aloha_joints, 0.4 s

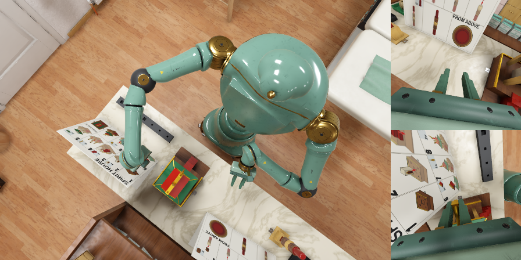R joints 103 33 -113 70 130 -91 -27, 568 -259 1068, 0 -2 -100, -100 3 0, 15. L joints 43 35 -77 133 58 -147 -28, 395 165 1004, 69 26 -68, 34 -94 0, 30. Torso joints 426. Base. Camera 449 -44 2166, -12 -10 -99, -61 79 0
[0.750, 0.608, -1.347, 2.321, 1.004, -2.563, -0.490, 0.27, 1.795, 0.574, -1.977, 1.222, 2.267, -1.586, -0.474, 0.13, 0.426, 0.000, 0.000, 0.000]

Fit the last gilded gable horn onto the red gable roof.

[0.754, 0.608, -1.349, 2.324, 1.012, -2.569, -0.484, 0.27, 1.875, 0.373, -2.062, 1.008, 2.451, -1.632, 0.030, 0.00, 0.425, 0.000, 0.000, 0.000]
